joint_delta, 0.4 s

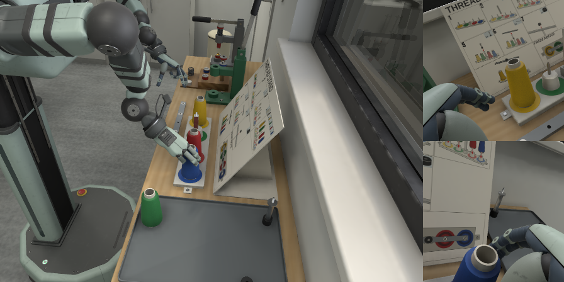R joints 105 12 38 118 63 52 72, 492 -146 859, 38 32 -87, 71 -70 5, 54, tips 13 6 105, 20 72 106, 6 73 106, -9 33 55. L joints 122 87 19 134 4 20 -65, 382 223 880, 6 -50 -86, -100 1 -7, 81, tips 13 11 103, 20 -89 104, 5 -89 105, -8 -34 56. Torso joints 755. Base. Camera 558 -787 1430, -1 78 -62, 100 6 7

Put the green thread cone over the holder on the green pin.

R609590497566485443447506t500497500i500503500m500503500r500500500 L499498500500499501501500t500500500i500500500m500500500r500500500 B500500500
